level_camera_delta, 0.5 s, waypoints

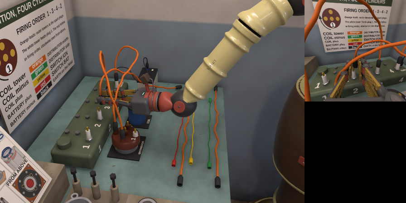R -164 513 796, -92 15 36, 36 -1 93, 16. Base. Camera 1471, 0 55 83, 100 0 0

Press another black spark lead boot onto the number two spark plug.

R489503496501496502494 B500500500
